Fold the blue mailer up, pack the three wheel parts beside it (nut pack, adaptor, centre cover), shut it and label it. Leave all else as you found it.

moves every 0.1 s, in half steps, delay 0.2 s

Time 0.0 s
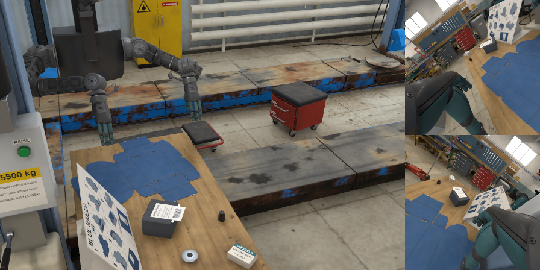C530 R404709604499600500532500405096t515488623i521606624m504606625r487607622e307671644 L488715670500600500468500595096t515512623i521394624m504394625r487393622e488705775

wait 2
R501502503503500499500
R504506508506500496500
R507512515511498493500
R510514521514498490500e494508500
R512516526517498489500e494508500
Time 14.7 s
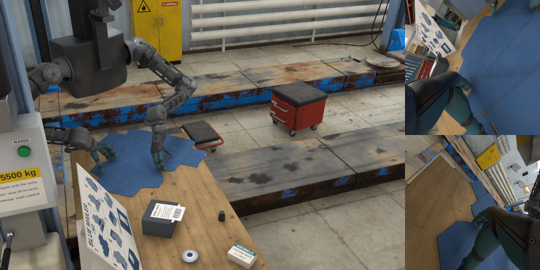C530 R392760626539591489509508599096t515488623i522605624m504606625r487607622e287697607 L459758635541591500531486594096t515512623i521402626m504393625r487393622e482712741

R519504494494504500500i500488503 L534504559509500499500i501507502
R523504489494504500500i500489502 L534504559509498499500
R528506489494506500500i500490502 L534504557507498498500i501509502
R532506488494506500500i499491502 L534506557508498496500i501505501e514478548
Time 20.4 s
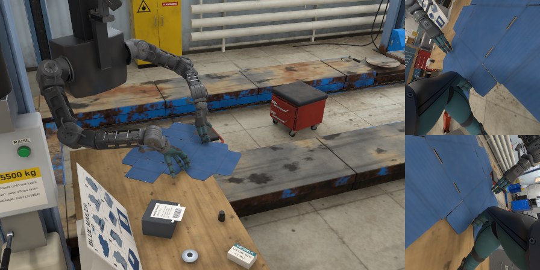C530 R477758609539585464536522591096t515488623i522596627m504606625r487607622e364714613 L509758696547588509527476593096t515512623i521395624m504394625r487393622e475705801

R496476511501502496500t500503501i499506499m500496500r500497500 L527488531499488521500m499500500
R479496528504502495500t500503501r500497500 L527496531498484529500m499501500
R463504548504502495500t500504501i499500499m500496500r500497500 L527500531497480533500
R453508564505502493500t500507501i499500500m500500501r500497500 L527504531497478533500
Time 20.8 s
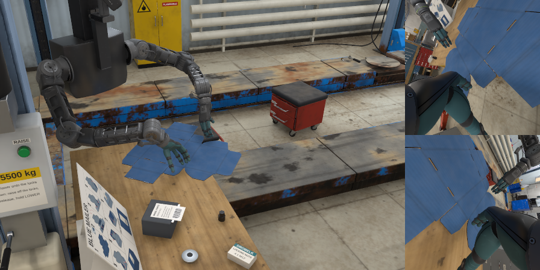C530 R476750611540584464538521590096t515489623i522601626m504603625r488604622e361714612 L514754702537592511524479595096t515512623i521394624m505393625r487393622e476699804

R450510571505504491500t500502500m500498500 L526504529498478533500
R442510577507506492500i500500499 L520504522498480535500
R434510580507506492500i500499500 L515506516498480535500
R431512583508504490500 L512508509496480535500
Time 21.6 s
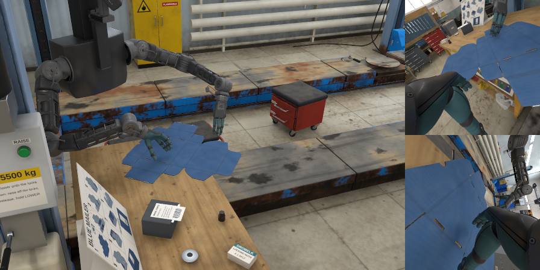C530 R451754644549582469544507589092t515494624i521601626m504600625r488601622e332728616 L519757710482598508501492600096t515512623i521394624m504394625r487393622e476704800

R460514556499504480500 L505534491494480534500
R480528531495504479500 L507538488492480533500
R494542511494504481500 L507538481492482533500
R489542500496502488500 L503526486496488524500
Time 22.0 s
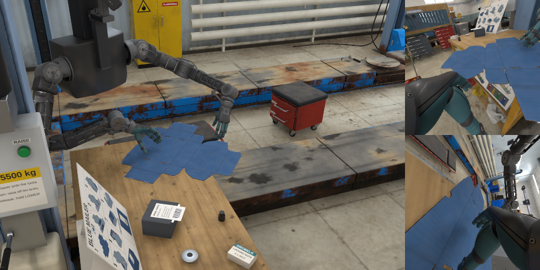C530 R440756659557576469547500588092t515494624i521601626m504600625r488601622e319733623 L520763708456590499488496599096t515512623i521394624m504394625r487393622e475712793

R480530497 L500510494
R482520498
R488516498i503497500
R492514497499500504500t505498500i504496501
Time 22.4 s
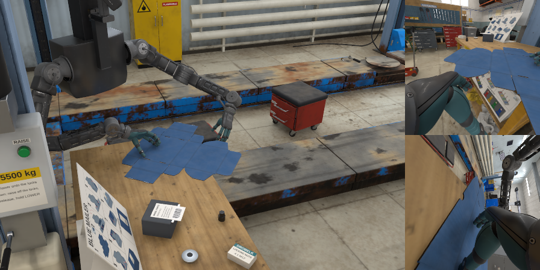C530 R438762659563570467549498587092t512495624i517603625m504600625r488601622e312733625 L520767706445583492481497598096t515512623i521394624m504394625r487393622e475715788

Ri505495501
Rt507497500i505494502
Rt508497500i506493502
Rt509497500i506492502
Ri507492503
Rt510497500i507491503
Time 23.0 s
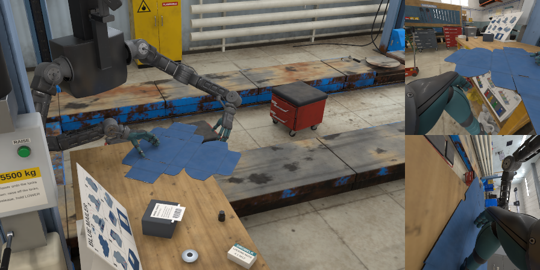C530 R438762659564569467549497587093t512494624i517603624m504600625r488601622e312733625 L520767706445583492481497598096t515512623i521394624m504394625r487393622e475715789

Ri507491503
Rt510498500i507490503
Rt510498500i508490503
Rt510498500i508490502 L495502496499496508500
Ri508489502 L490506486495486526500
Rt510499500 L486508476489480541500
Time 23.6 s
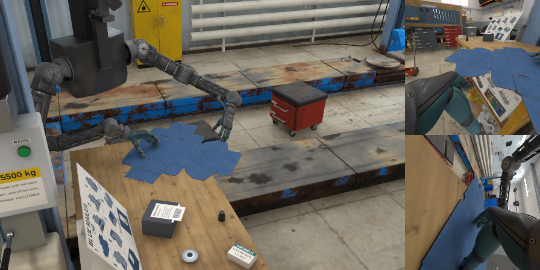C530 R438761659564569467548497587093t514493624i520602625m504600625r488601622e312733625 L520767706443582492480496598096t515512623i521394624m504394625r487393622e475715788

Ri507489502 L482510472487478546500
L482508472489478547500
Rt509500500 L482506472491478548500
Ri507488502 L485506471493478549500
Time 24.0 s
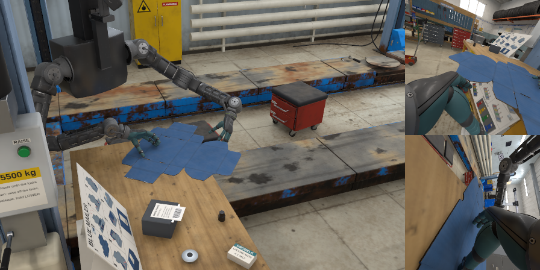C530 R438761659564569467549497587094t515492624i521602625m504600625r488601622e312733625 L517768699423558475466495594096t515512623i521394624m504394625r487393622e474721781

Ri507488503 L484506473493478549500
Rt509501501 L484502473493478549500
Ri507488503 L483500470495478549500
Rt508502501i507487503 L484498469495480549500
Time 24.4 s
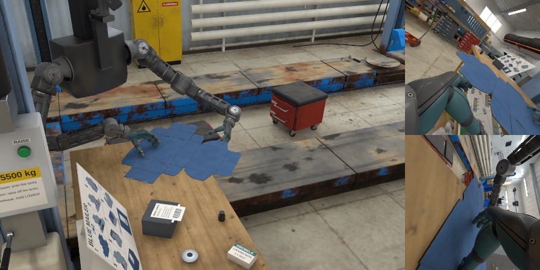C530 R438761659564569467549497587094t516492624i521601625m504600625r488601622e312733625 L514767693412525459455486588096t515512623i521394624m504394625r487393622e471726774

L482496468495480549500
Rt506501500i505491502 L481496465493480549500
Rt501505501i501495501m500499500 L480498463488482549500
Rt500509502i500494501m500497500 L481496463484486543500
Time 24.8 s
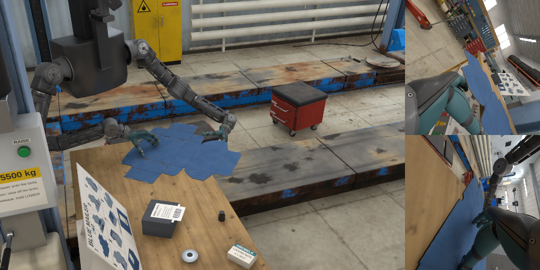C530 R438761659564569467549496587093t516492624i521601626m504600625r488601622e312733625 L512764685417491446450472582096t515512623i521394624m504394625r487393622e466731771

Rt500509502i501494501 L490480475484492532500
Rt502505501i503494501m500499500 L500460489487504517500
Rt504502501i504494502 L507432498491520497500e532478495
Rt504501500i504495501m500501500 L507414505490534481500i501500500
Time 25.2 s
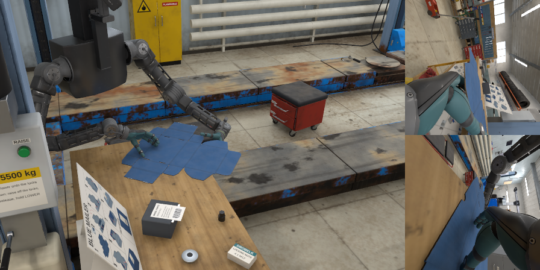C530 R437762659564570466549498587089t511496625i517603624m504598625r488601622e312733625 L510759679425465444454468583096t515512623i520394624m504394625r487393622e462734767

Rt504501500m500501500 L497414509487542478500
Rt504500500i504496501m500502500 L480426514484544479500
L459440524480540480500
Ri505496502 L438458530480534480500i502503501
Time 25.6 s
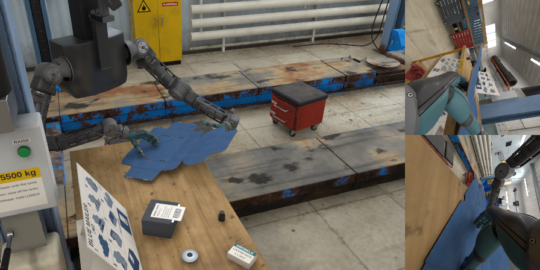C530 R437761659564569467548497587091t511495624i516603624m504599625r488601622e311732625 L508742682408473471475482595096t515512623i520392623m504394625r487393622e472727763

Ri505497502 L420474537486522480500i501505502
Rt504500500 L411488540490510481500i501506502
L408506541494504483500i500507502e454516585
L412520538497502486500
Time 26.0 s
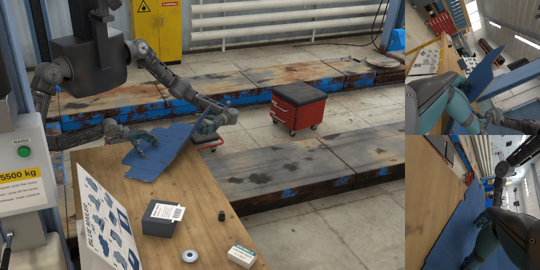C530 R437762659564570467548497588091t511495624i517603625m504600625r488601622e312733625 L493735690402486489490495599096t515512623i522392623m504393625r487393622e467729773

R498514499 L419532528498500489500i499503501
L431540515499500491500m499502501
L452544504499502496500i499498500
L473540499499504497500i499497499r498502501
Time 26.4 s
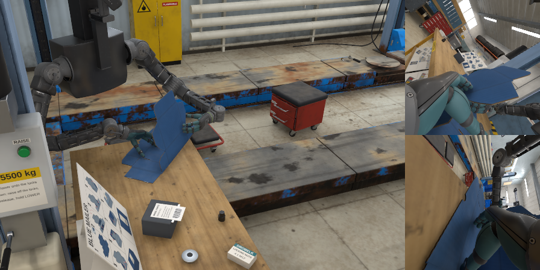C530 R437762659564570467548497588091t511495624i517603625m504600625r488601622e312732625 L476741696401495489489498599096t515512623i522397625m504394625r489392621e457732787

L488522498501504498500
Lr497502501
L497504501
Lr496501500
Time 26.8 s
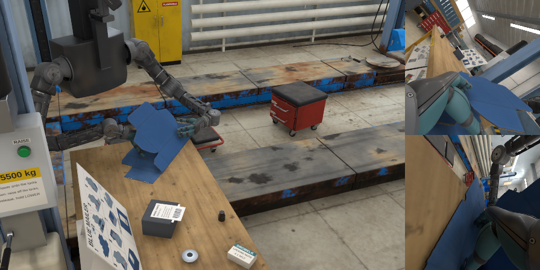C530 R437762659564570467548497588091t511495624i517603625m504600625r488601622e312732625 L472746696400497491491500600096t515512623i521397625m504394626r490393622e456733786

L497506501r495501500
L495510502
L493512502r494502501
hold
L495508502506502502500
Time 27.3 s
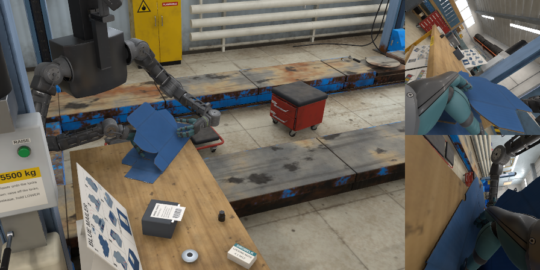C530 R437762659564570467548497588091t511495624i517603625m504600625r488601622e312732625 L472747696400497491491501600096t515512623i521398625m504394626r491393621e455733786

Lr493502501
hold
Lr492503501
hold
Lr491503501
hold
Lr490503501
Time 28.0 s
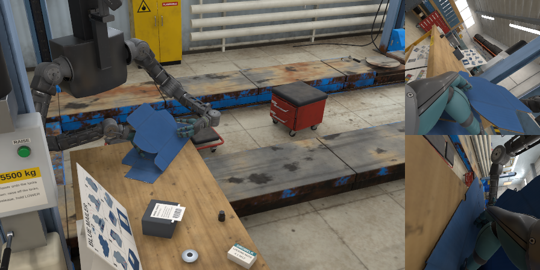C530 R437762659564570467548497588091t511495624i517603625m504600625r488601622e312732625 L472747696400497491491501600096t515512623i521398625m504394626r490393621e455733786

hold
Lr489503501
hold
Lr489504501
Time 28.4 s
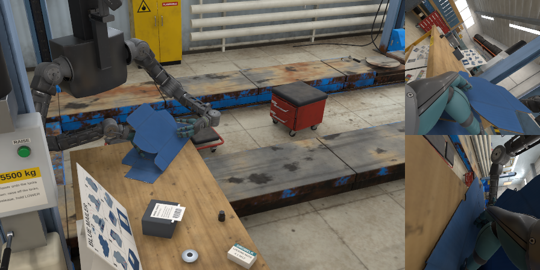C530 R437762659564570467548497588091t511495624i517603625m504600625r488601622e312732625 L472747696400497491491501600096t515512623i521398625m504394626r489393621e455733786

hold
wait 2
Lr489504501
hold
hold
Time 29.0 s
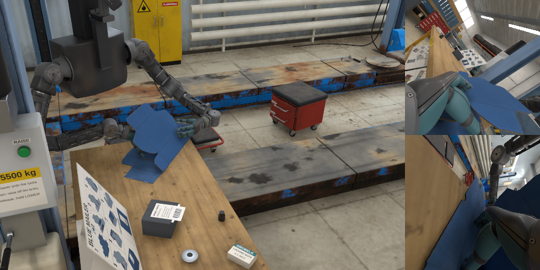C530 R437762659564570467548497588091t511495624i517603625m504600625r488601622e312732625 L472747696400497491491501600096t515512623i521398625m504394626r488393621e455733786

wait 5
Lr489504502
hold
hold
hold
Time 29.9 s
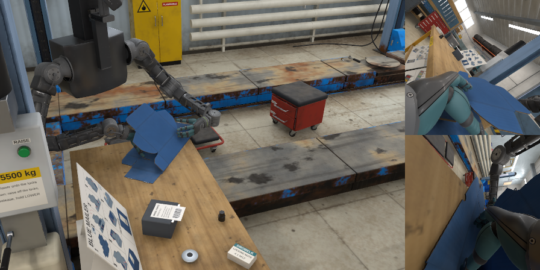C530 R437762659564570467548497588091t511494624i517602625m504600625r488601622e311732625 L472747696400497491491502600096t515512623i521398625m504394626r487393622e455733786

Lr490504500
hold
Lr490503500
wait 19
Lr491503500
hold
hold
hold
Lr491504501
hold
hold
Lr491504502
hold
hold
hold
Lr491504501
hold
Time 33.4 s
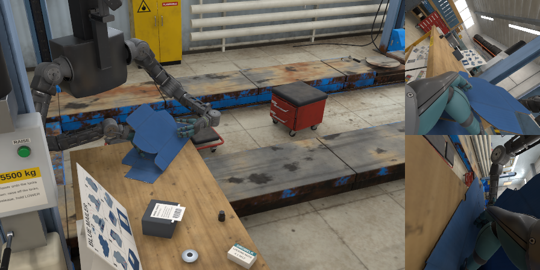C530 R437762659564570467548497588091t511494624i517603625m504600625r488601622e312732625 L472747696400497491491501600096t515512623i521397625m504394626r487393621e455733786

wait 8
Lr491504500
hold
hold
hold
hold
L499506502508500501500
L524484504511494498500r491505502
L552466508515486495500
L575476521513482494500
L584498533510480495500r503498500
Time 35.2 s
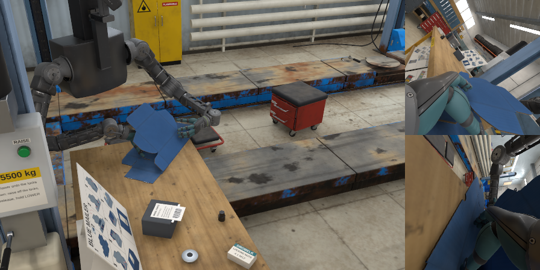C530 R437762659564570467548497588091t511495624i517603625m504600625r488601622e312732625 L476744696401499487487498599096t515512623i521397625m504394626r480396622e457731788

L573504544508480495500r506496499
L557500559506482496500r506496499e508476537
L535490590503484497500r506498499
L518480609503488497500
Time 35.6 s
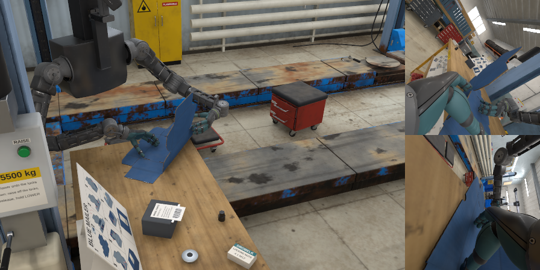C530 R437762659564570467548497588091t511495624i517603625m504600625r488601622e312732625 L492743703404504473473492596096t515512623i521397625m504394626r483395622e460727793

L505484574503494497500
L499494525
L498500499
hold
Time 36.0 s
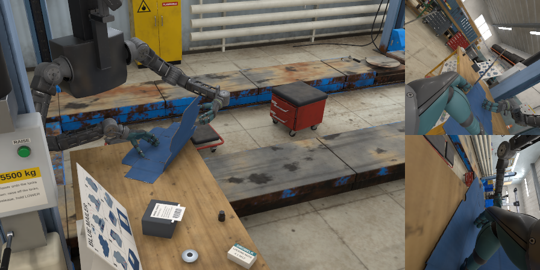C530 R437762659564570467548497587092t511494624i517602625m504600625r488601622e312732625 L496740720406507466465490593096t515512623i521397625m504394626r487393622e457722804

hold
hold
R504488499
R513466500t504499501i502497501
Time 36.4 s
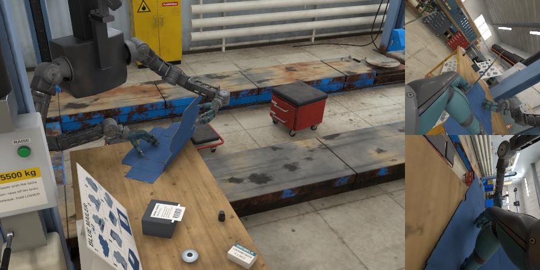C530 R437762659564570467548497587091t511495624i517603625m504600625r488601622e312733625 L496740720406507466466491593096t515512623i521397625m504394626r487393622e457722804

R520462499500498506500i502498500
R524474492502498511500t500497500i501502500m500503500r500502500
R532484478505496517500t500497499i501504499m500504500r500503500
R538488461506496519500t500495498i500505499m500506500r500506500
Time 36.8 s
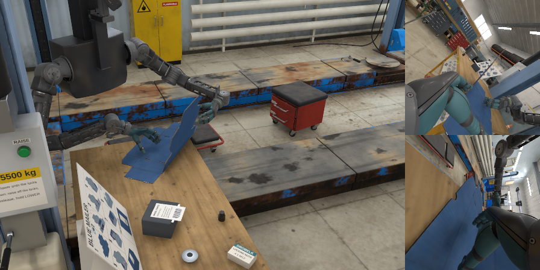C530 R440755659560573467548500588092t515493625i521600625m504600625r488601622e319732622 L496740720406507466466491593096t515512623i521397625m504394626r487393622e457722804

R544490444507496522500i500503499
R544492437508496520500t500497499
R528494457506496513500
hold
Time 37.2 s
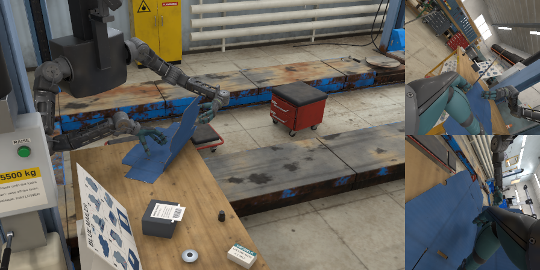C530 R449754648549583473545502589096t515489623i521605624m504606625r488607622e332727615 L496740720406507466466491593096t515512623i521397625m504394626r487393622e457722804

hold
hold
hold
hold
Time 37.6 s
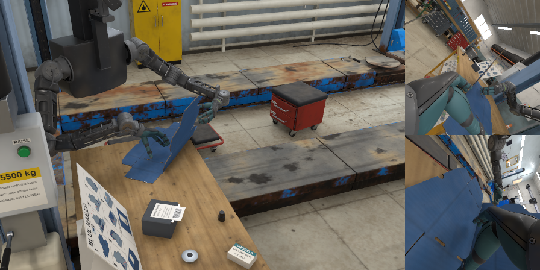C530 R450754646548584474544502590096t515488623i521606624m504606625r488607622e334727614 L496740720406507466466491593096t515512623i521397625m504394626r487393622e457722804

R501502498 L501500498 B499501500
R500502494500502500500 L500500494 B498501501
R500500489 L503500486 B497501503
R496500482500502500500 L504502478500502500500 B495503505
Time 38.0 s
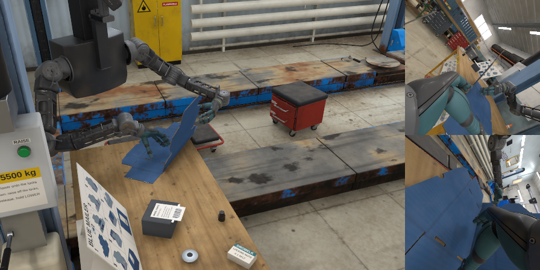C530 R450754646548584474544502590096t515488623i521606624m504606625r488607622e334726615 L496740720406507466466491593096t515512623i521397625m504394626r487393622e457722804

R498500476 L504502472 B493504507
R498500476500504500500 L507500470500504500500 B492504508
R496500471500506500500 L505502463500504500500 B490505510
R495500462 L506500455500504500500 B489506511
